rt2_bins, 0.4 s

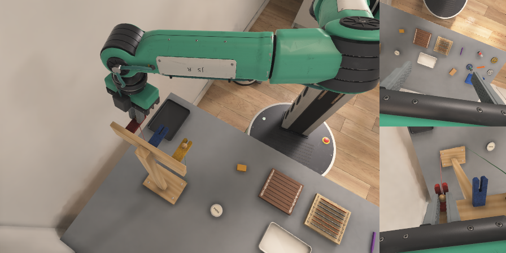R 569 -621 1267, 17 -3 -99, 17 98 0, 12. L 417 40 1463, 0 0 -100, 0 100 0, 110. Camera 770 -394 1836, -36 -15 -92, -38 93 -1

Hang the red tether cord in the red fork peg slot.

0 129 127 126 128 128 128 254 128 128 128 128 128 128 0
